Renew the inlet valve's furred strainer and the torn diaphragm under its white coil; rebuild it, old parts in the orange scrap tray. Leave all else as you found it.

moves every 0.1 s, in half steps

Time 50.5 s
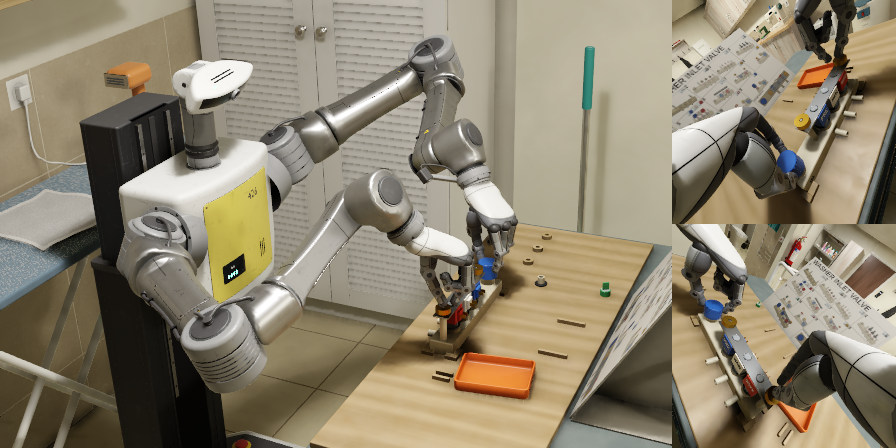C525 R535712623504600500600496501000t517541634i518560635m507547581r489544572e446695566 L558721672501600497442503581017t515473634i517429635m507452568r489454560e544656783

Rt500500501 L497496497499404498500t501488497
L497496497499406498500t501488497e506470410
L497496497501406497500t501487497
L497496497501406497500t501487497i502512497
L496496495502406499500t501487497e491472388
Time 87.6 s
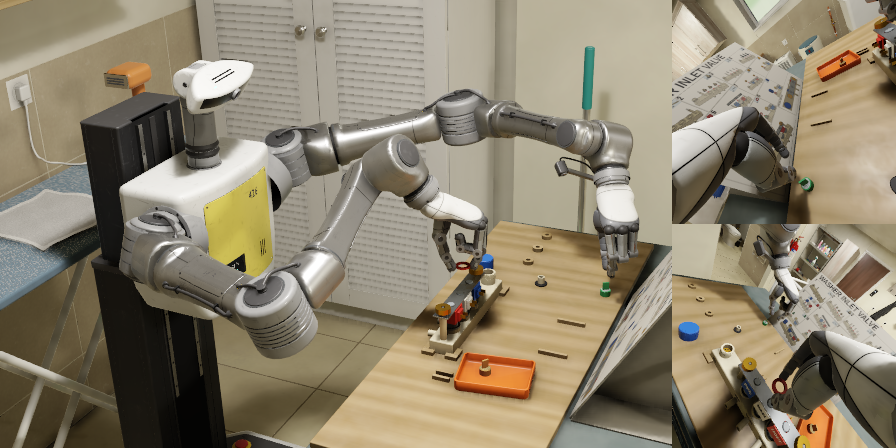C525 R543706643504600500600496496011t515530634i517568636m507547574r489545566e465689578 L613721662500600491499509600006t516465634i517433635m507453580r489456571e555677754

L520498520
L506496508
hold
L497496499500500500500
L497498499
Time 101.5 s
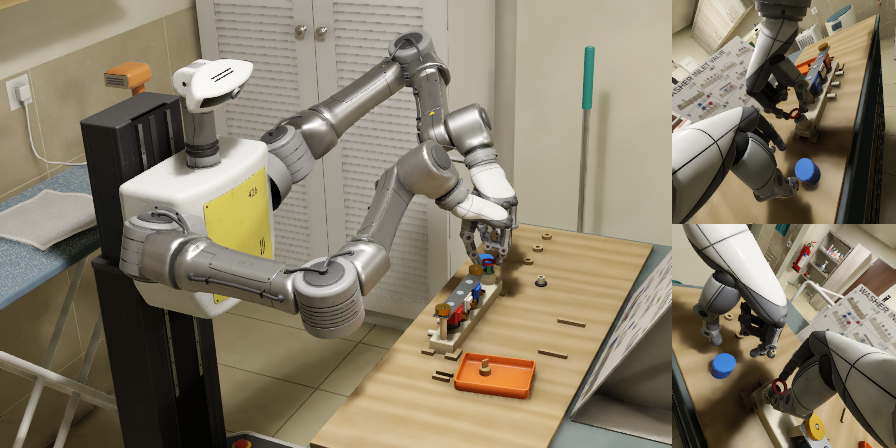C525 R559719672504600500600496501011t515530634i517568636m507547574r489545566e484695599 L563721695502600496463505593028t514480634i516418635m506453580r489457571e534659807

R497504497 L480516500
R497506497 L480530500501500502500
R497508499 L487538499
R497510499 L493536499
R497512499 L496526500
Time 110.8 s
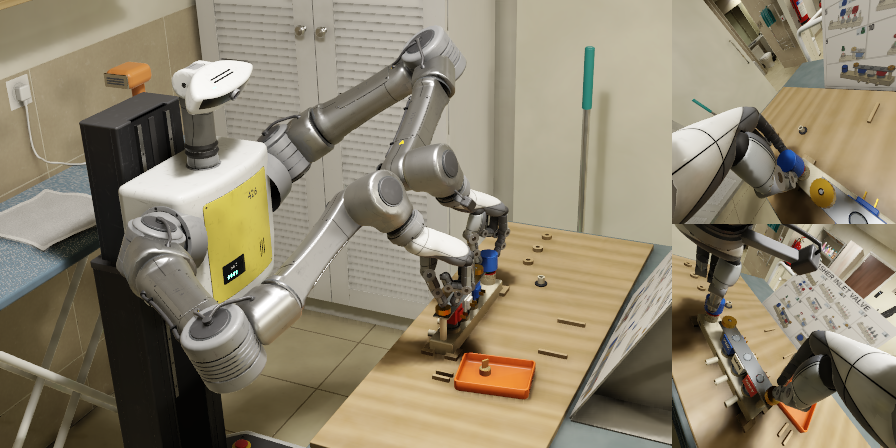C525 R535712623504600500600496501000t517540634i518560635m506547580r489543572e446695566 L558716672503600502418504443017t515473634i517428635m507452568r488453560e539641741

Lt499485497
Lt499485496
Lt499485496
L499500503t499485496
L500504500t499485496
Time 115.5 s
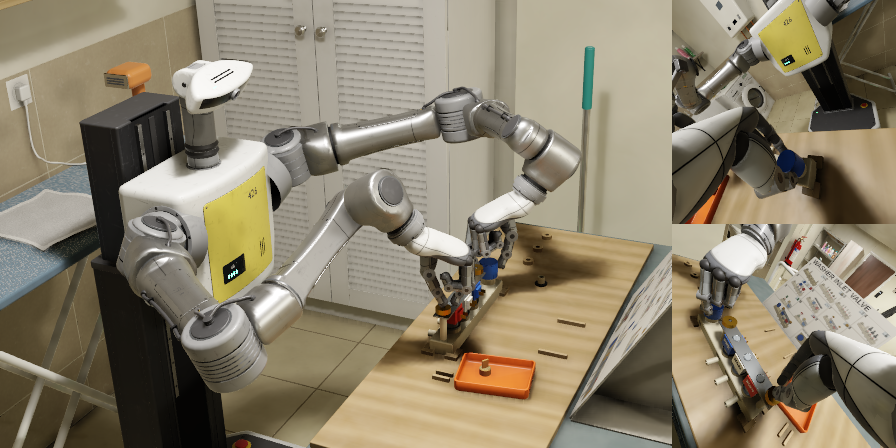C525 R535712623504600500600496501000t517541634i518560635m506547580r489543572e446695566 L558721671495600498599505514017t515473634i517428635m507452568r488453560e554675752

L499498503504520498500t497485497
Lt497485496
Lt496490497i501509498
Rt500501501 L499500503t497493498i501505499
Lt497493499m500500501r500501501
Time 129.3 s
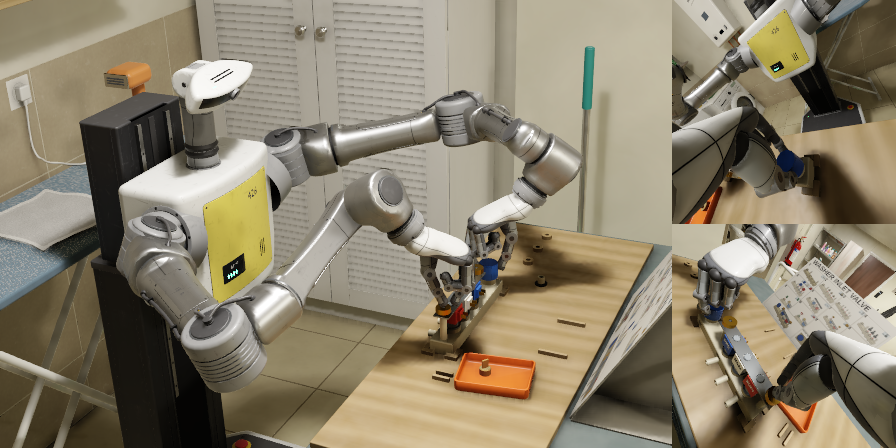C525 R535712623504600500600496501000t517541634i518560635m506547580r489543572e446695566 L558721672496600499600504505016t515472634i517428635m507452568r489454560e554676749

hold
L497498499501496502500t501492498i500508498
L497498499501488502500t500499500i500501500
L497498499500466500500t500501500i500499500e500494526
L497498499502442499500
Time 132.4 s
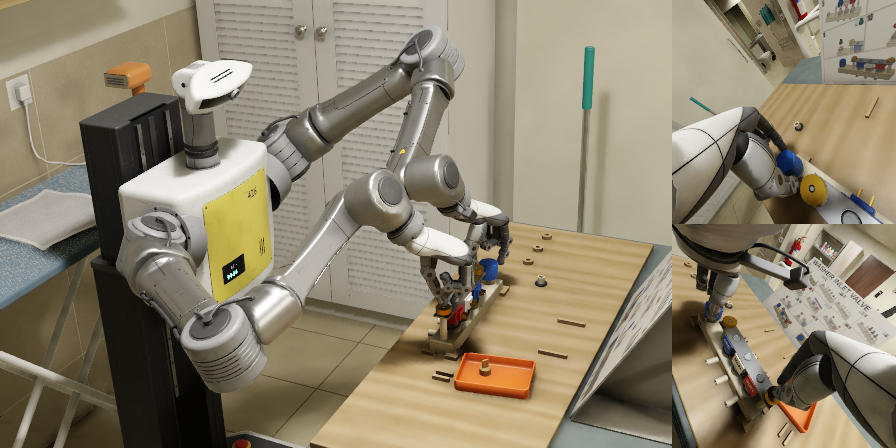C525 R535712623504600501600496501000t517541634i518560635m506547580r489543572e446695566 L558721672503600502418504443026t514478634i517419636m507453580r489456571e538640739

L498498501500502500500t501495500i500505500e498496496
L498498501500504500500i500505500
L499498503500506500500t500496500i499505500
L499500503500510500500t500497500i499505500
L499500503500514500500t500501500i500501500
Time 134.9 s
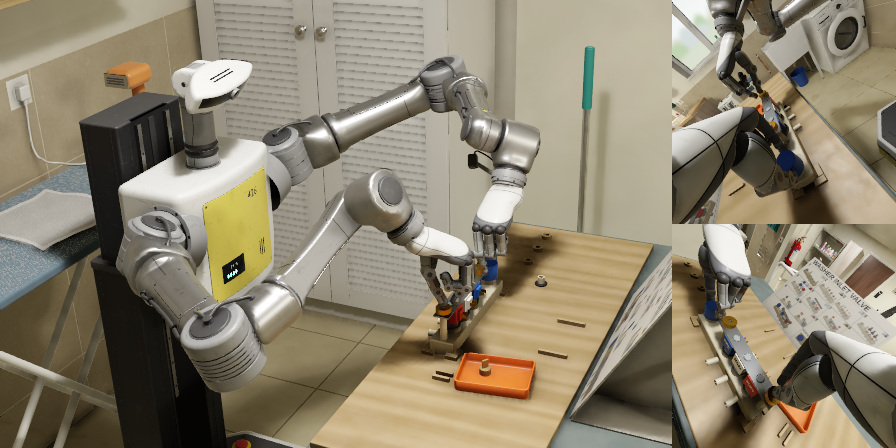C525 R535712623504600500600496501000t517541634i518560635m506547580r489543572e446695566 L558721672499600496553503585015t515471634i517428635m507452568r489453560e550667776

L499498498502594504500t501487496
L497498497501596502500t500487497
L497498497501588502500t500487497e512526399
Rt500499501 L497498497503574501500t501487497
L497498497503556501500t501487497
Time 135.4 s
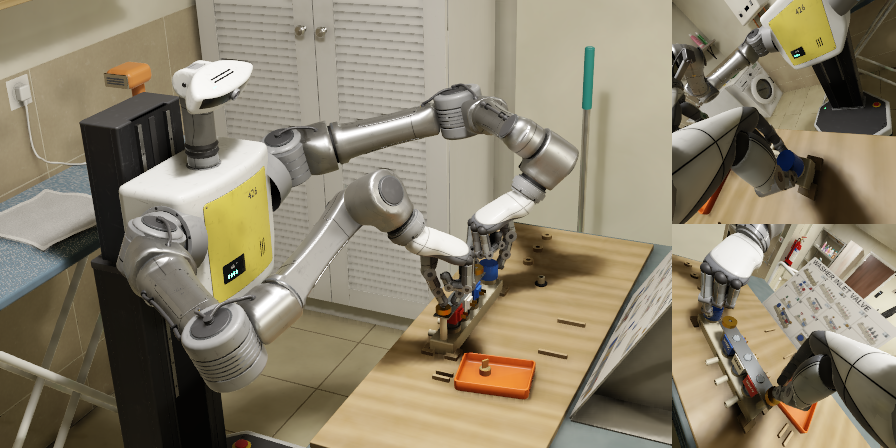C525 R535712623504600500600496501000t517541634i518560635m506547580r489543572e447695567 L558721672496600498597504524015t515471634i517428636m507452568r489453560e554675755

L497498499503538501500t501487497
L497498499502522499500t501486497
Lt501487497
Lt500487497
Lt500486496
Lt500486496
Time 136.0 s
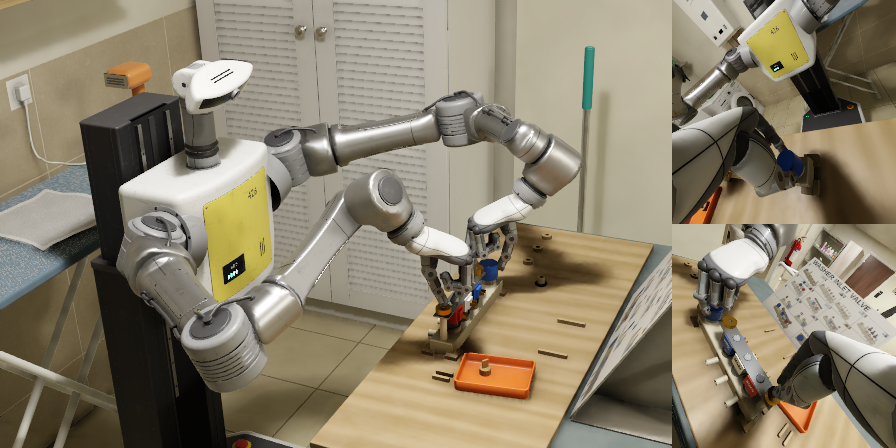C525 R535712623504600500600496501000t517541635i518560635m506547580r489543572e446695566 L558722672496600499600504505015t515471634i517428636m507452568r489453560e554676749

L497498499501498502500t500492498i501508498
Rt500498500 L497498499501494502500t500499500i500501500
L497498499500480500500t500501500i500499500e499494513
L497498499500456500500
L498498501500432500500t500501500i500499500
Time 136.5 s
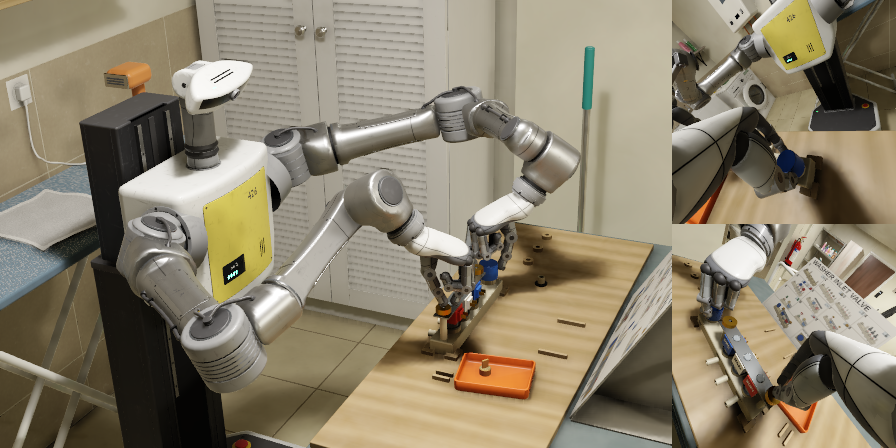C525 R535712623504600501600496501000t517541634i518560635m506547580r489543572e446695566 L558722671496600499596504526019t515474634i517426636m507452568r489453560e554675753

L499498503500410500500i500499500e493478588
L497498503498396501500t499503500i500496500
L496496502497390499500t499506500i500494500m500501505r500502505
L496496502497394499500t499505500m500502508r500503507e469450588
L498496501497398499500t500502500m500502508r500503507
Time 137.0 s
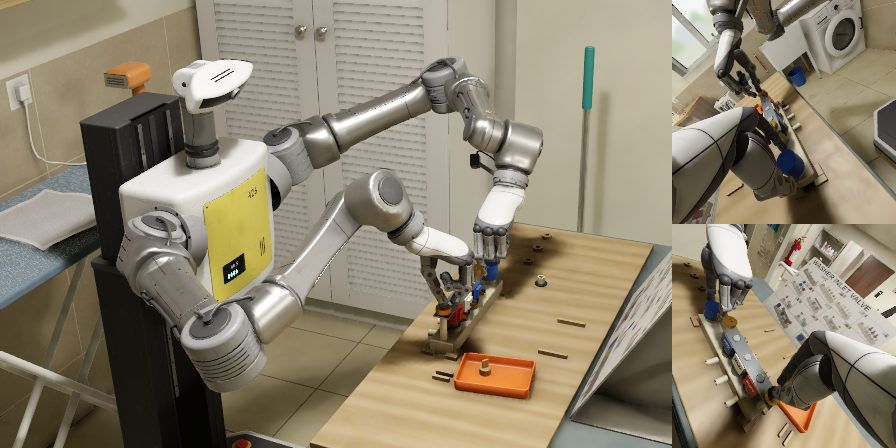C525 R535712623504600500600496501000t517541634i518560635m506547580r489543572e446695566 L558722671499600498547502588026t514479634i517420636m507453573r489455565e550666777

L498498501496404500500m500500506r500501505e460430548
L496498502496412500500m500499504r500500504
L494496501497418499500m500499503r500500503e471446513
L494498501497418499500e481462497
L496498500497416499500
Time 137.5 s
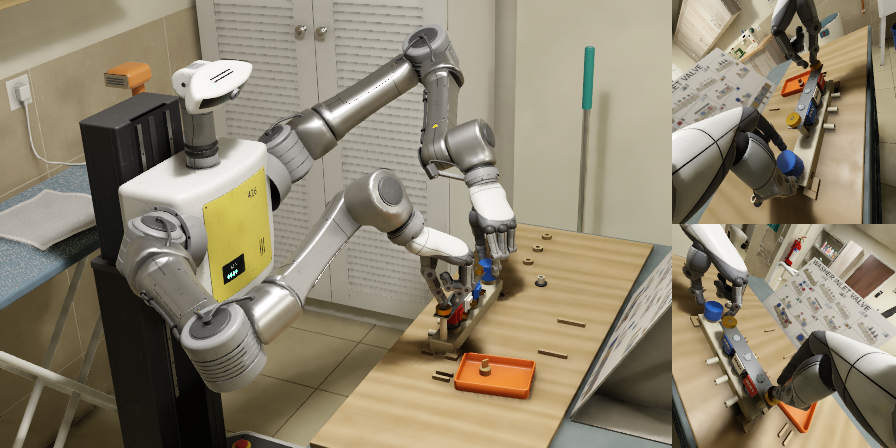C525 R535712623504600500600496501000t517541634i518560635m506547580r489543572e446695566 L558722672501600497464503593027t514479634i517419636m507453580r489456571e541651783

L497498499497414499500
L499498498499404498500e510490448
L498498496499396498500
Rt500498500 L498498496501392497500e503466396
L497498499501390497500
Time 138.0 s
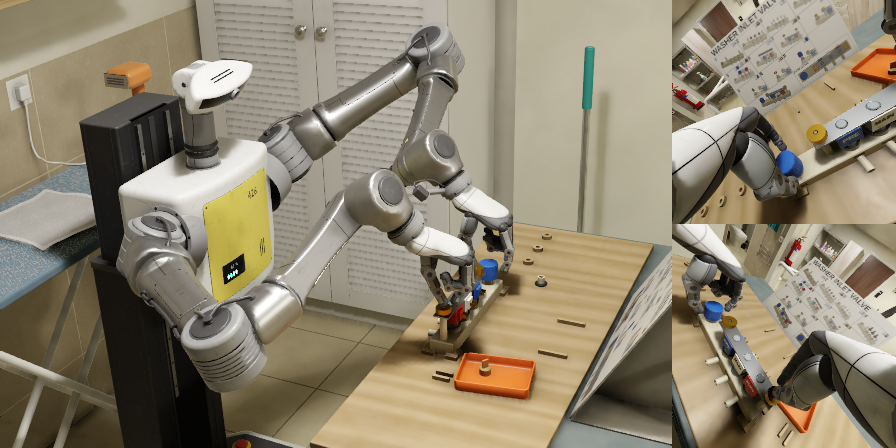C525 R535712623504600500600496501000t517541634i518560635m506547580r489543572e446695566 L558722672502600498405503532027t514479634i517419636m507453580r489456571e542647770

L497496499503390497500e488462372
L498498501503392497500
L497498499504404498500e480478389
Rt500499501 L498498501504420498500
L498496501504444498500
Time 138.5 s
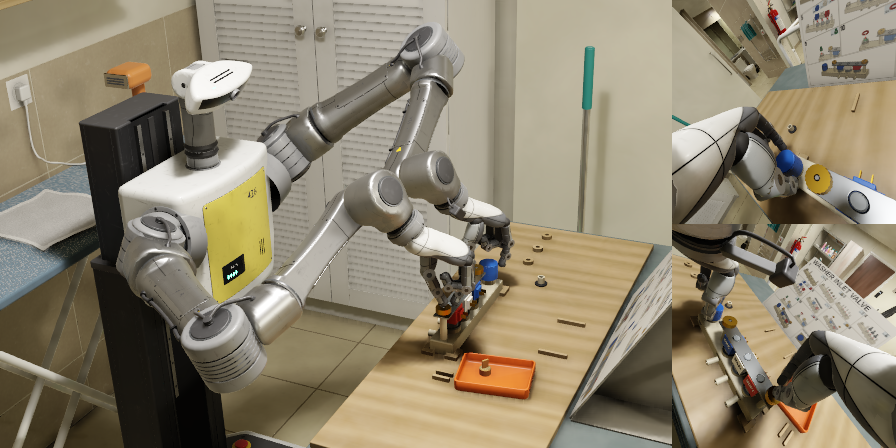C525 R535712623504600501600496501000t517541634i518560635m506547580r489543572e447695567 L558722672503600501412503453027t514479634i517419636m507453580r489456571e539640744

L498498501502464499500
L498498501502482499500
hold
hold
L501498502t500499500i499502500
L501498502500502500500t501495500i500506500
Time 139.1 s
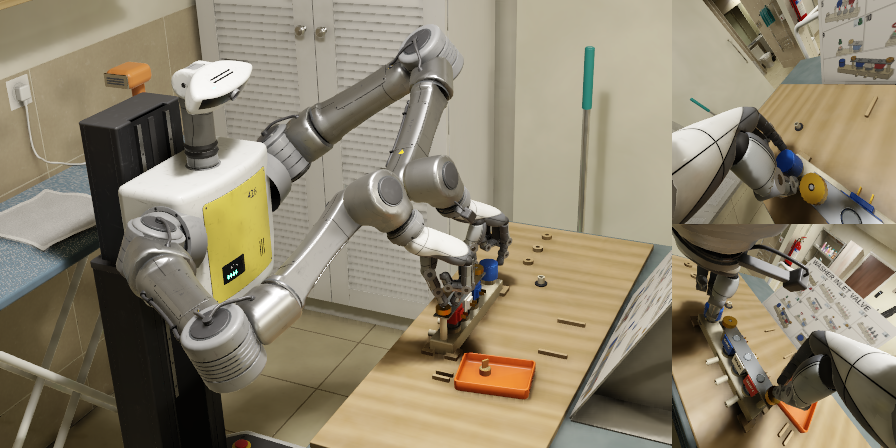C525 R535712623504600501600496501000t517541634i518560635m506547580r489543572e446695566 L558721671504600502418504443026t514478634i516420636m507453580r489456571e538640739

L501498502500504500500i500506500
L499500503500506500500t501495500i500507500
L499500503500508500500t501496500i500507500
L498500501500512500500t501496500i500502499
L498498501500522500500t500499500i500504499
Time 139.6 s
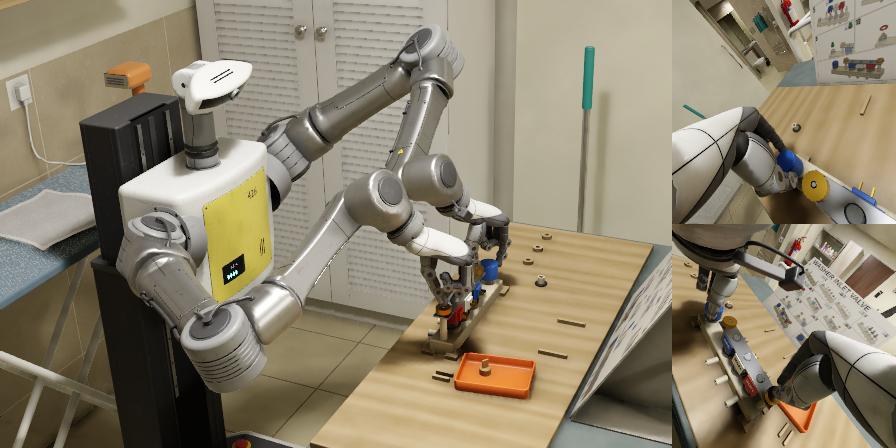C525 R535712623504600501600496501000t517541634i518560635m506547580r489543572e446695566 L558721672504600503413504450017t515473634i516426636m507453580r489456571e538640740

L498498501500532500500t500494499i501509498m500500499r500500499
L499498503498546501500t501490497i502515496m500500496r500500497
L499500503498560501500t501486496i502517495e513508560
Rt500498500 L499498503500576500500t500487497m500500497r500500497
L498498501500588500500t501486497i502516496m500500497r500500497
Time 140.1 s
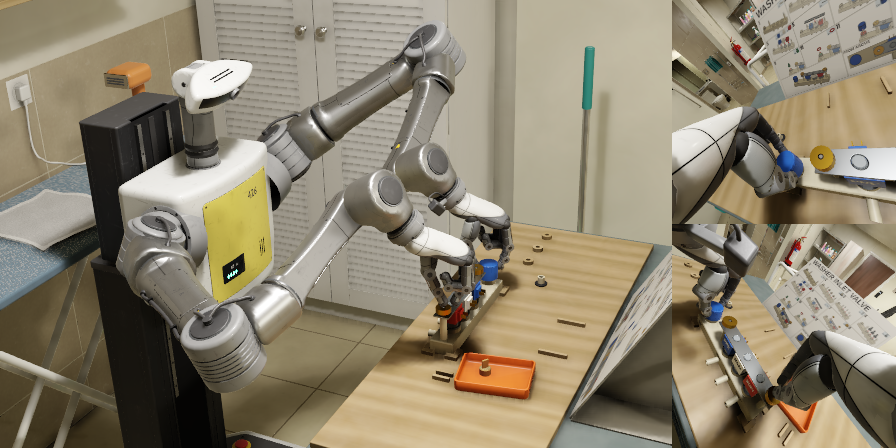C525 R535712623504600501600496501000t517541634i518560635m506547580r489543572e446695566 L558722672504600501400504499016t515472634i516428635m507453576r489456568e541641753

Rt500498501 L498498501498592501500t501486497m500500497r500500497e515534600
L499498503496594502500t501486496m500500497r500500497
L499498503498594501500t501485496m500500497r500499497e503534597
L499498503497594499500t501485496m500500497r500499497
L498498501498592501500t501486497m500500497r500499497
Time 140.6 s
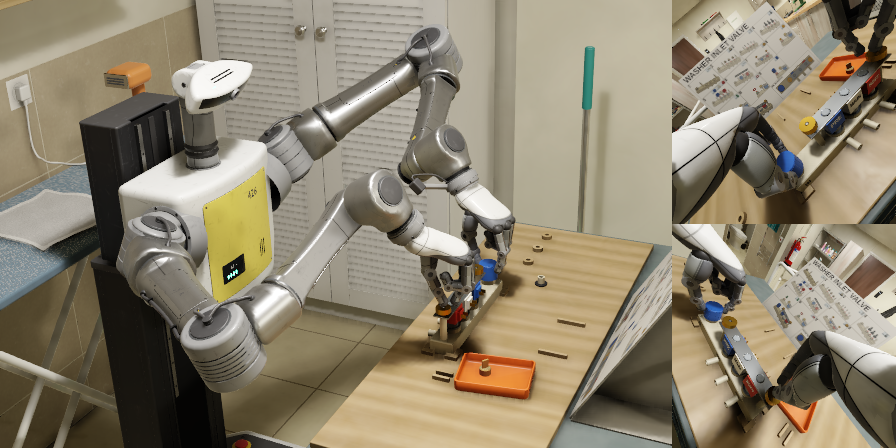C525 R535712623504600501600496501000t517541635i518560635m506547580r489543572e446695566 L558722671504600498432504573016t515473634i516429635m507453571r489455563e542649777

L499500503499592503500t501485497m500500497e491508545
L501500502499588503500t501485497m500499498r500499498
L503498501496582502500t500486497m500499498
L502498499498578501500t500486497r499499499e522540499
L502500499498580501500t500486497e540578491
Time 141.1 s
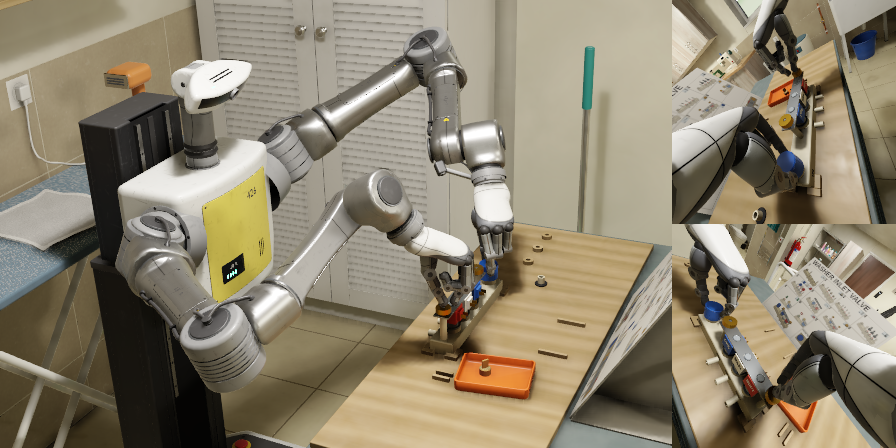C525 R535712623504600500600496501000t517542635i518560635m506547580r489543572e446695566 L558722671501600497501503600017t515473634i516429635m507452567r489454560e542652783

L503500501501586502500t500485496i502514496
Rt500497500 L500498500501590502500t500485496
L500498500502594504500t500486496
Rt500496500 L500498500500594504500t500486497
L499498498502594504500t500486497e528546405
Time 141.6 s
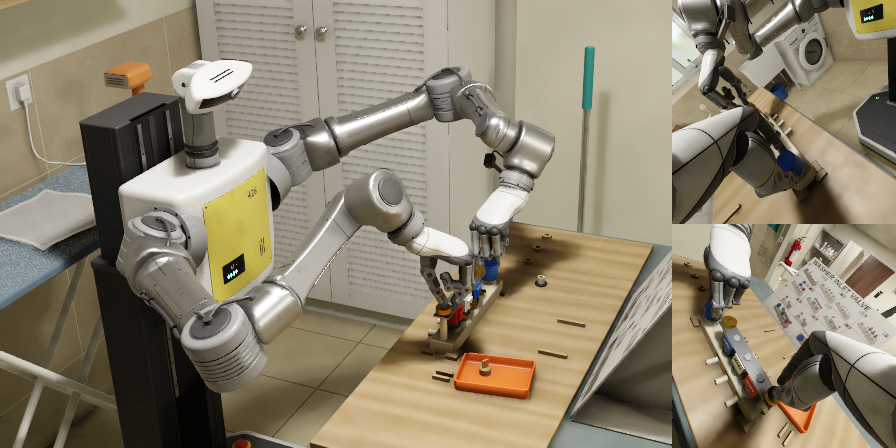C525 R535712623504600500600496501000t517540634i518560635m506547580r489543572e446695566 L558722672498600496572504569016t515472634i516428636m507452567r488454560e552670773

L499498498501594502500t500486497i503516496
L498498496503588501500t500486497e512522397
Rt500498501 L499500498503574501500t500486497
L497498499503556501500t500487496
Rt500499501 L497498499503538501500t500486496
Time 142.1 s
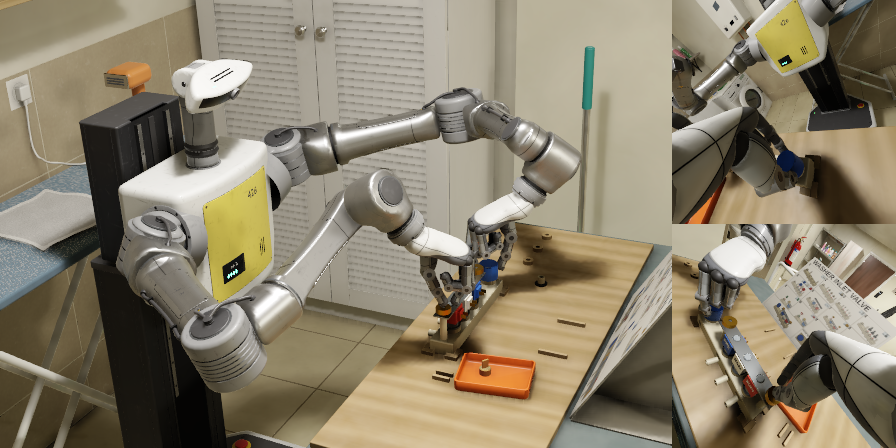C525 R535712623504600500600496501000t517540634i518560635m506547580r489543572e446695566 L558722672496600499599504512016t515472634i517428636m507452567r488454560e555675753

L497500499502522499500t500486496
L497498499502510499500t500486497
L497498499t500486497
Lt500486497
Lt500486496
L499498498500498500500t500492498i501509498
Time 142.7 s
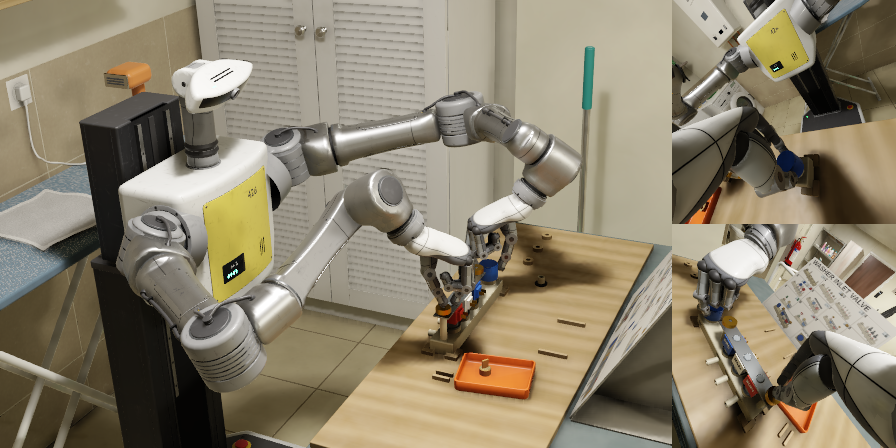C525 R535712623504600500600496501000t517541634i518560635m506547580r489543572e446695566 L558722672496600500600504505016t515472634i517428636m507452567r488454560e554676749

Rt500499501 L499498498500494500500t500499500i500501500
L497498499500480500500t500501500i500499500e500496511
L497500499500456500500t500501500
L498498501500430500500t500501500e498488566
L499498503500410500500t500501500i500499500e492478591
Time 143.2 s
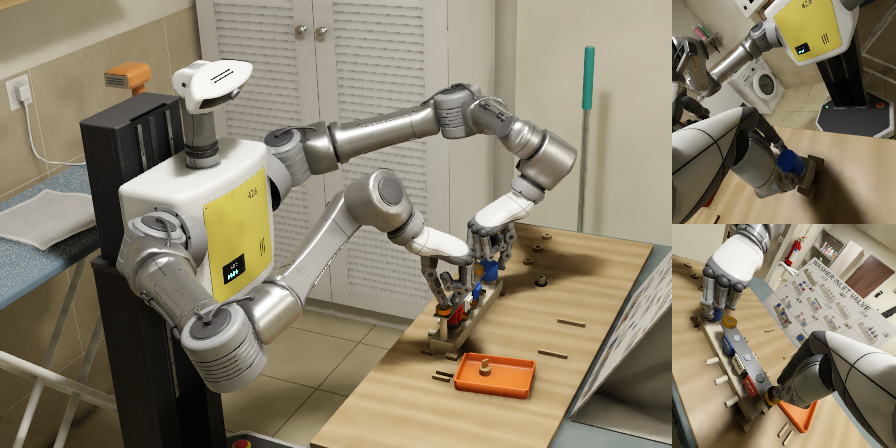C525 R535712623504600501600496501000t517541635i518560635m506547580r489543572e446695566 L558722671497600499594503533019t515474634i517427636m507452567r488454560e554674757

Rt500498500 L499496503498396501500t499504500i500495500
L498496501496390502500t499506500i500492499m500501506r500502505e475460603
L496496502496394502500i499494499
L496498502497400499500t500502500m499500507r500500507e464440568
L496498502497404499500t500499500i499500500m499500506r501501506e460428544
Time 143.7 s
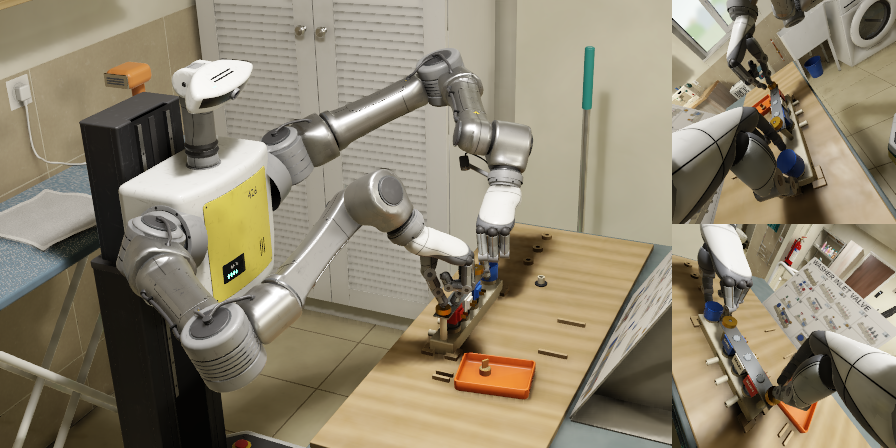C525 R535712623504600500600496501000t517541634i518560635m506547580r489543572e446695566 L559722672499600498523502597028t514480634i516419635m507452575r489455567e548662780

L496496500497410499500t500499500i500501500m500500506r501501505
L494496501496418500500e470446511
L494498501497418499500m500500502r500500502e482462499
L496500500497416499500
L497498499497412499500e505494472
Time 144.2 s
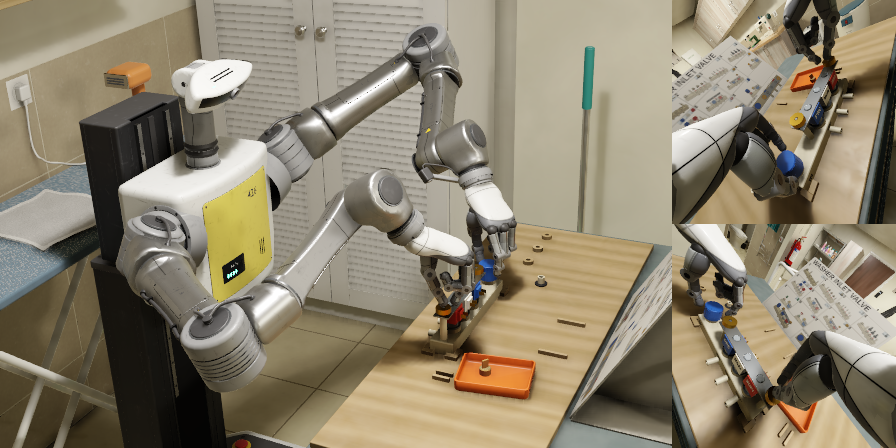C525 R535712623504600500600496501000t517541634i518560635m506547580r489543572e446695566 L558722672501600497450503587027t514479634i516420635m507453580r489456571e541650783

L499500498497406499500
L499498498499396498500
L499498498501390497500e503466396
L499498498502390499500
L499498498502392499500e486460373
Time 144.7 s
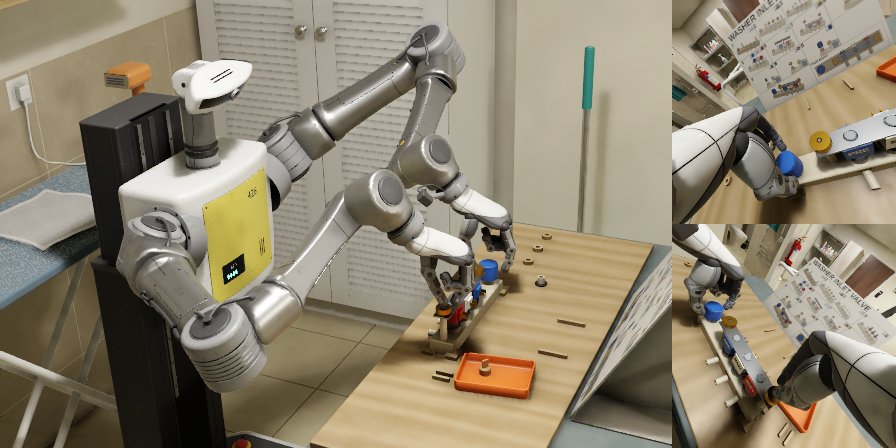C525 R535712623504600500600496501000t517541634i518560635m506547580r489543572e447695567 L558722672503600498401503513027t514479634i516420635m507453580r489456571e542644764

L497498499504392498500
L498496501505404498500
L498498501504420498500
L498498501504442498500
L498498501502464499500
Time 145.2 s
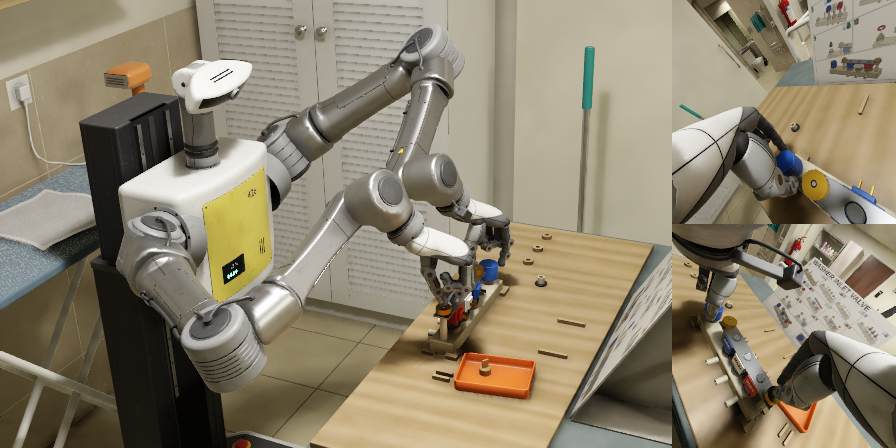C525 R535712623504600500600496501000t517541634i518560635m506547580r489543572e447695567 L558722672503600502415504447027t514479634i516420635m507453580r489456571e538640741

L498498501502482499500
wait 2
L499498503
Lt500499500
Rt500498501 Lt501495500i500504500
L498498501500502500500
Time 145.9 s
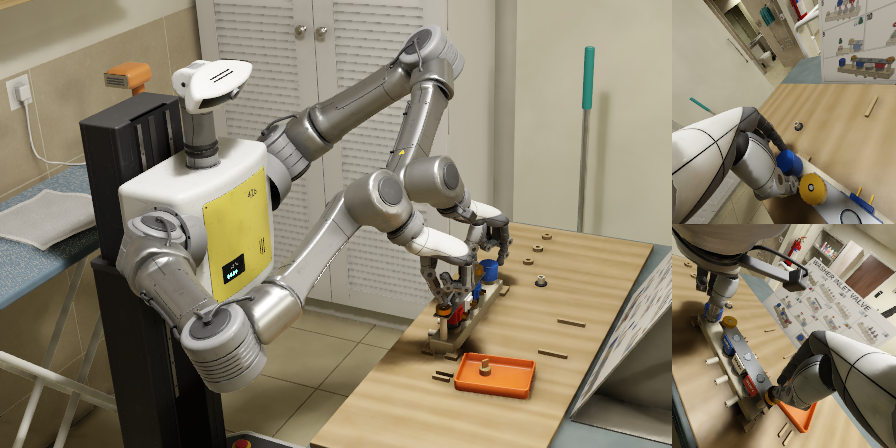C525 R535712623504600501600496501000t517541634i518560635m506547580r489543572e446695566 L558722672503600502418504443025t514477634i516420635m507453580r489456571e538640739

L498498501500504500500t501496500i500504500
L499500503500506500500t501496500i500504500
Rt500497500 L501500502500508500500t501496500i500504500
L501500502500512500500t500499500i499500500
L498498501500520500500t500496499i500504499r500500499e502498514
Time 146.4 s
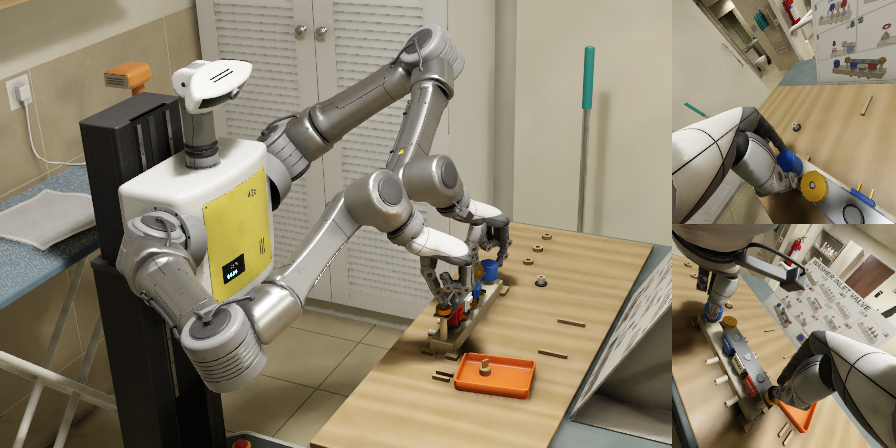C525 R535712623504600501600496501000t517541634i518560635m506547580r489543572e446695566 L558722671503600502415504448019t515473634i516424635m507453580r489456571e538640740

L499498503500530500500t501490498i501509498m500500497r500500497
L499498503499546498500t501486497i502514497
L499500503500560500500t501487497m500500497r500500497
L499500503498572501500t501485496i501513497m500500497r500500497e516516576
L499498503498582501500t501485496m500500497r500500497
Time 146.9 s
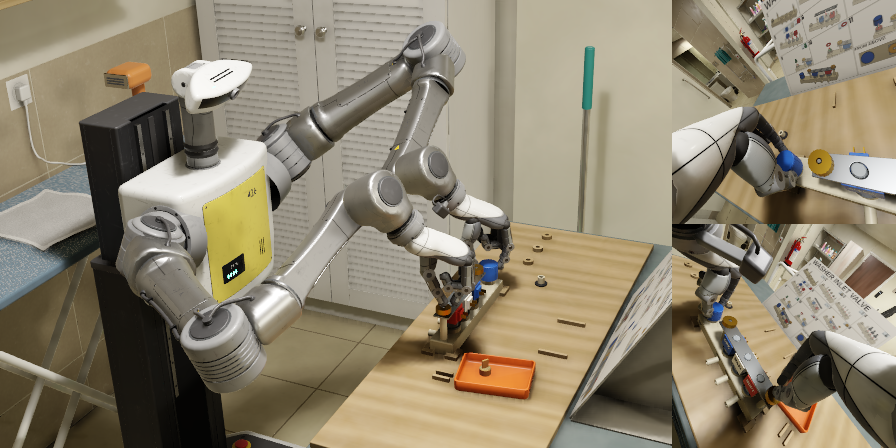C525 R535712623504600501600496501000t517541634i518560635m506547580r489543572e446695566 L558722671504600501401504489015t515472634i517427635m507453576r489456567e540641752

Rt500498501 L499498503498588501500t501485496m500500497r500500497
L501498502498590501500t501486497m500500497r500499497e512536597
L501498502498590501500t501486497m500500497r500499497
L501498502497590499500t501486496i502512497m500500497r500499497
L501500502497588499500t501485496m500500497e496526571
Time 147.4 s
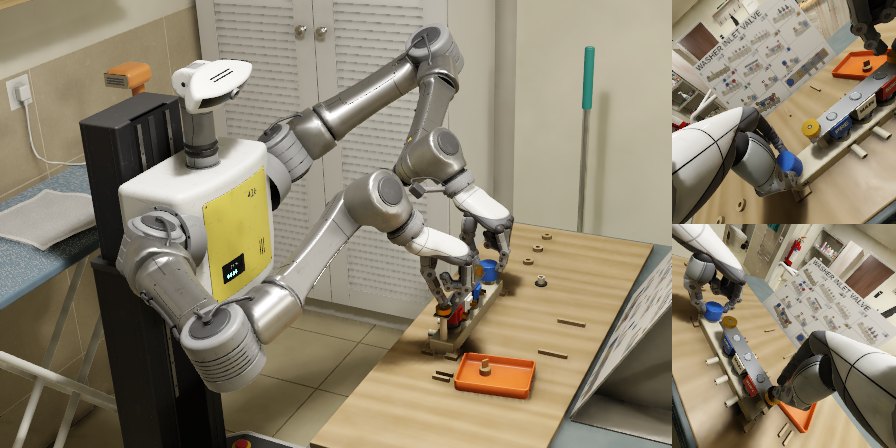C525 R535712623504600500600496501000t517541634i518560635m506547580r489543572e446695566 L558722671503600499417503556016t515472634i516428635m507453571r489455563e543649775

L501498502498588501500t501485496m500499497r500499498
Rt500498501 L503498501499586503500t501485496
L503498501499582503500t501486496r500498499
L504498498498578501500t500486497e508516503
L504498498498576501500t500487497e528554499
